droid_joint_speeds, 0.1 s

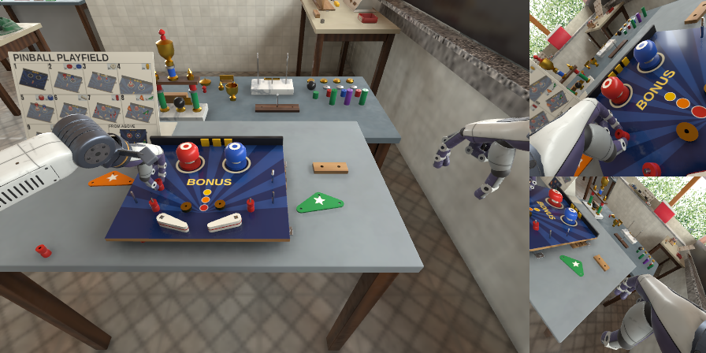R joints 55 116 -48 128 99 -52 14, 382 -436 1007, 0 0 -100, 99 10 0, 67, tips 15 5 125, 24 88 126, 6 88 125, -10 40 66, -21 39 60. L joints 79 42 -83 93 65 -57 28, 636 141 870, 0 1 -100, -89 46 0, 3, tips 15 -34 124, 16 -59 125, 6 -44 66, -10 -41 58, -21 -40 53. Torso joints 615. Base. Head -13 44. Camera 130 -18 1331, 70 -16 -70, -22 -98 0

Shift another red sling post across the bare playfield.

[0.00, 0.00, 0.00, 0.00, 0.00, 0.00, 0.00, 0.29, 0.000, 0.000, 0.000, 0.000, 0.000, 0.000, 0.000, 0.000, 0.000, 0.000, 0.000, 0.000, 0.000, 0.000, 0.000, 0.04, 0.01, 0.03, 0.02, 0.04, -0.05, -0.01, 1.00, 0.000, 0.000, 0.000, 0.000, 0.000, 0.000, 0.000, 0.000, 0.000, 0.000, 0.000, 0.000, 0.000, 0.000, 0.000, 0.000, 0.000, 0.000, 0.00, 0.00, 0.00]
